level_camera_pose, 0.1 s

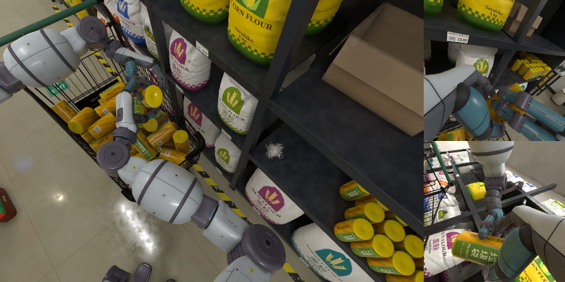R -198 596 466, 50 47 72, -36 -65 67, 65, tips 22 16 153, 30 101 155, 6 103 154. L -205 611 498, 24 61 -75, -90 -14 -41, 51, tips 21 -21 153, 29 -92 155, 5 -93 154. Base. Camera 1675, 1 89 46, 100 -2 0
R451649367550547572464435567065t500500500i500500500m500500500 L449653375524561425410486459051t500500500i500500500m500500500 B500500500

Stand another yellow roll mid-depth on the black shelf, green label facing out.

R451649367550547572464435567045t501522496i499483498m500489498 L449653375524561425410486459036t502477496i500515497m500508498
